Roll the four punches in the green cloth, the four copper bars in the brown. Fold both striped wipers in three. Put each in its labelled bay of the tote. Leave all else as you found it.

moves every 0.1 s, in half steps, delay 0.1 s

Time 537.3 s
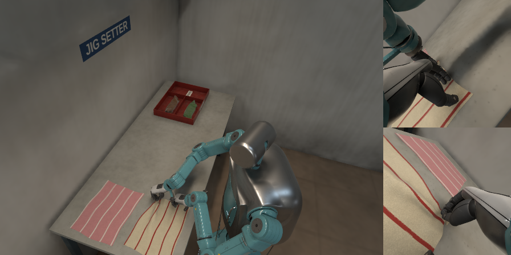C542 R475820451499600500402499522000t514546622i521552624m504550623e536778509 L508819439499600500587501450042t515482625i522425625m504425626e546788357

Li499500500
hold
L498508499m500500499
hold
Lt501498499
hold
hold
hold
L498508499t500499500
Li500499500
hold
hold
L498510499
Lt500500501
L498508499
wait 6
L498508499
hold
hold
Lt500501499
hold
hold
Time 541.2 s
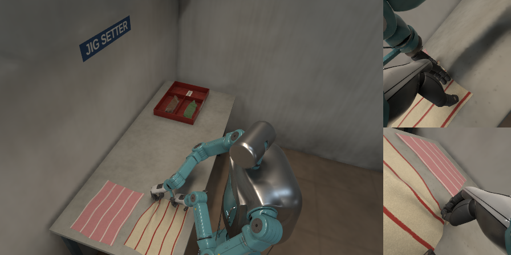C542 R475820451499600500402499522000t514546622i521552624m504550623e536778509 L508820439499600500587501450042t515482624i521425625m504425625e546788357

hold
hold
hold
hold
hold
hold
Lt499499500
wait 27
Lt499500500
hold
hold
hold
hold
hold
hold
hold
hold
hold
L500510497
hold
L498508499t500500501
L498508499
hold
hold
hold
hold
Lt500500499
hold
hold
hold
hold
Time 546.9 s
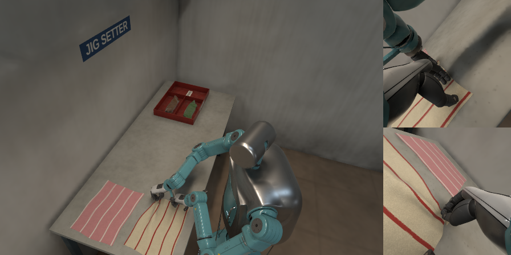C542 R475820451499600500402499522000t514546622i521552624m504550623e536778509 L508820439499600500587501450042t515482624i521425625m504425625e546788357

Li500500501
hold
L498510499
hold
L500510497t500500501
hold
Li501499500
hold
L498510499
L498508499i500499500
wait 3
L501510498
hold
Li499499499
Li499500499
hold
L498508499t500500499
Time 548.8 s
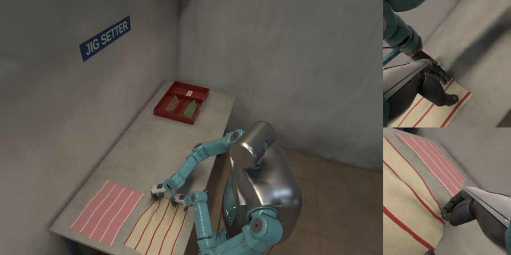C542 R475820451499600500402499522000t513546622i521552624m504550623e536778509 L508820439499600500587501450042t515481624i521424625m504425625e546788357

Li500500501
hold
L498508499
Li501500500
hold
Lt500499501
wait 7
Li499500500
hold
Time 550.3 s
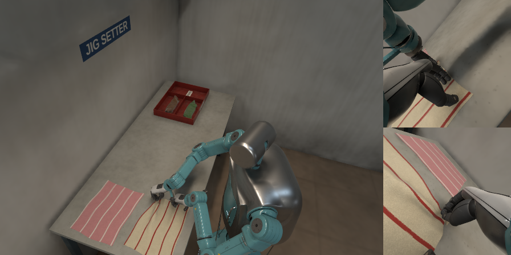C542 R475820451499600500402499522000t513546622i521552624m504550623e536778509 L508820439499600500587501450042t515482625i521425625m504425625e546788357

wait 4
L500508497
hold
Li501500500
hold
hold
L498510499
hold
hold
hold
L498508499
hold
Lt500500499i499500500
hold
hold
L501510498
Li500499500
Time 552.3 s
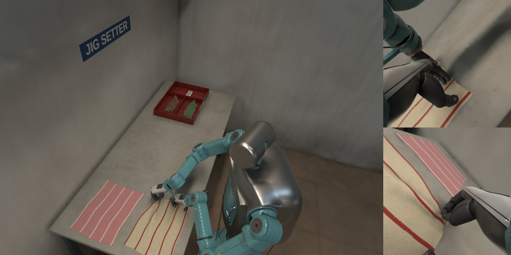C542 R475820451499600500402499522000t513546622i521552624m504550623e536778509 L508820439499600501587501450043t515482624i521425625m504425625e546788357

Lt500500501
hold
L498510499
L498510499t500500501
Li501500501
L500508497
hold
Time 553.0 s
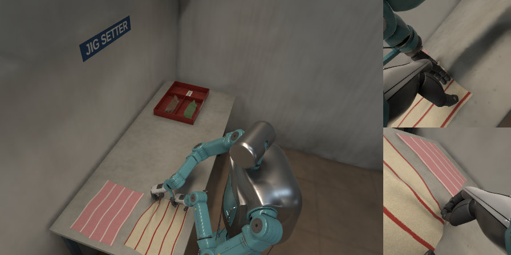C542 R475820451499600500402499522000t513546622i521552624m504550623e536778509 L508820439499600500587501450043t515482624i521424625m504425625e546788357

L498510499
hold
hold
Li500500499
hold
L500508497
hold
hold
Lt499501499
L500510500
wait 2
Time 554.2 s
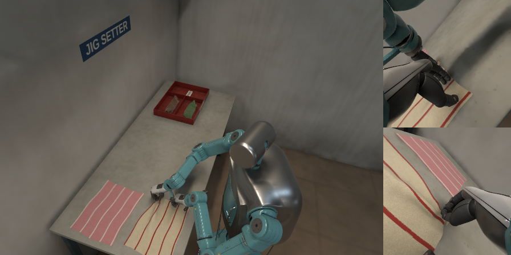C542 R475820451499600500402499522000t513546622i521552624m504550623e536778509 L508820439499600500587501450043t515482624i521425625m504425625e546788357

hold
Lt500500501
hold
L500510497i499499501
hold
L498510499
L498508499
hold
Li501500499
L500510497
hold
hold
hold
L498508499
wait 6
L500510497
hold
hold
hold
L498508499
hold
hold
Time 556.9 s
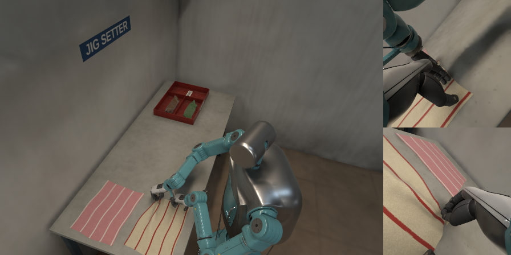C542 R475820451499600500402499522000t513546622i521552624m504550623e536778509 L508820439499600500587501450042t515482624i521425625m504425625e546788357

hold
hold
hold
L501510498
hold
hold
L498508499
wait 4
L500510497
hold
hold
L498508499
hold
hold
hold
L501510498
hold
hold
L498508499
hold
L498510499
hold
hold
hold
L500508497
hold
hold
L500510500
hold
hold
L500510497
Lt501500500
hold
hold
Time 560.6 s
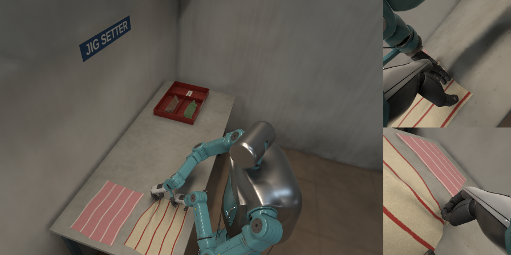C542 R475820451499600500402499522000t513546622i521552624m504550623e536778509 L508820439499600500587501450042t515482624i521425625m504425625e546788357

hold
L498508499
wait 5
L501510498
Lt500499500
hold
L498508499
hold
hold
Lt499500500
hold
hold
L500510500
hold
hold
L500508497
Lt500499501i500500501
hold
hold
hold
Li499500500
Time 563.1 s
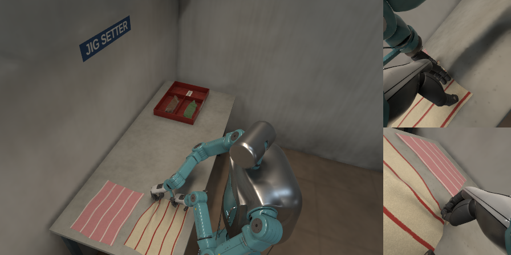C542 R475820451499600500402499522000t513546622i521552624m504550623e536778509 L508819439499600500587501450042t515481625i521425626m504425625e546788357

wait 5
Lt500500499
Li501500499
L498508499
hold
hold
L499500502
Lt500500501
Li500500501
L500502500
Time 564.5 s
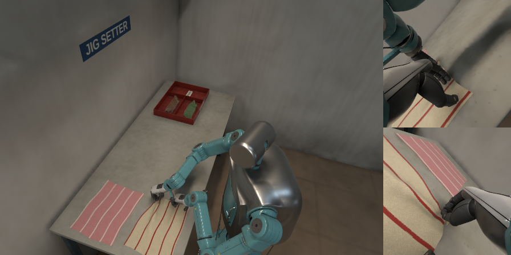C542 R475820451499600500402499522000t513546622i521552624m504550623e536778509 L508820439499600500587501450043t515482624i521425625m504425625e546788357

hold
hold
L498506499
L500508497
hold
hold
hold
hold
hold
Lt500501500
hold
hold
Li499500500
Li499500499
hold
Lt499502500
hold
hold
Li501500501
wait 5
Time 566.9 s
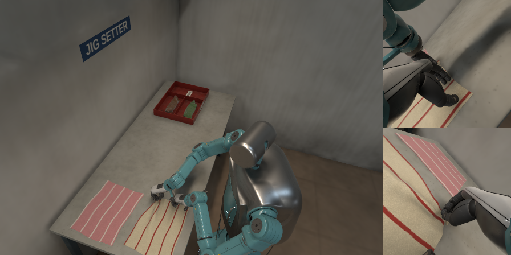C542 R475820451499600500402499522000t513546622i521552624m504550623e536778509 L508819439499600501587501450042t515482625i520424626m504425625e546788357

hold
hold
hold
Li499499500
hold
hold
hold
Lt499502501
hold
hold
Li501500499
Li501500500
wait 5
Lt499503500
hold
hold
hold
hold
Lt500502500
hold
hold
hold
Lt500502500
hold
Li500501500
hold
Li499501500
hold
Lt500501500
hold
hold
hold
hold
Li501499499
hold
hold
L500508500i500500501
Lt500501501
hold
hold
hold
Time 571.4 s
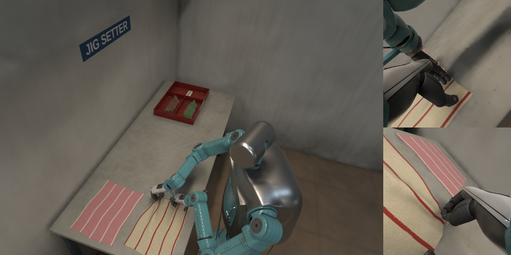C542 R475820451499600500402499522000t513546622i521552624m504550623e536778509 L508819439499600500587501450043t515482625i521425626m504425625e546788357

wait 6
Lt501501500i500500499
hold
hold
hold
Li500500501
hold
hold
hold
hold
hold
Lt501500500
hold
hold
hold
Li500499499
hold
hold
Lt502500501
Li500500501
hold
hold
hold
hold
hold
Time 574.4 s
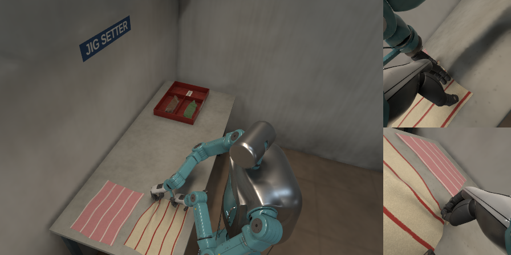C542 R475820451499600500402499522000t513546622i521552624m504550623e536778509 L508819439499600500587501450043t515482625i521425626m504425625e546788357

hold
Lt501501500i500501500
hold
hold
hold
Lt501500500
hold
Li500500499
hold
hold
hold
Li500500501
hold
hold
hold
hold
Li500499500
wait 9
Lt502500500
hold
hold
hold
hold
hold
hold
hold
Li500499499
hold
hold
hold
Li500500501
Li500501501
hold
hold
hold
hold
hold
Lt501500501
hold
hold
hold
